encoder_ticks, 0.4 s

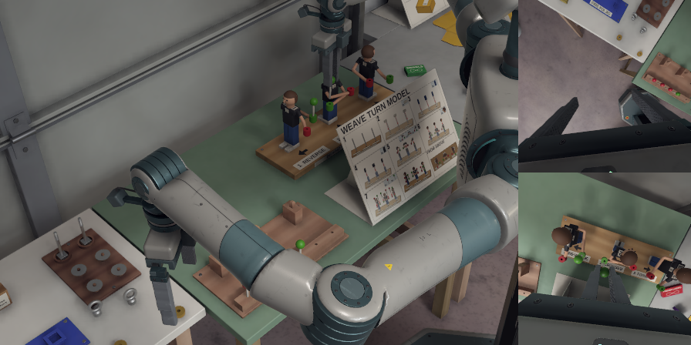R joints 87 84 -90 119 -93 88 63, 448 -503 217, 0 -3 -100, -47 -88 2, 20. L joints 101 56 -84 87 -84 105 -147, 628 427 380, 0 0 -100, 0 -100 0, 128. Torso joints 780. Base. Camera 304 1227 1357, 16 -74 -65, -98 -17 -5
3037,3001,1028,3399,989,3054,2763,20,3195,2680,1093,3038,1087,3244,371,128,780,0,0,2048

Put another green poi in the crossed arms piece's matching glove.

3031,2991,1024,3388,988,3058,2761,12,3195,2680,1093,3038,1087,3244,371,128,780,0,0,2048
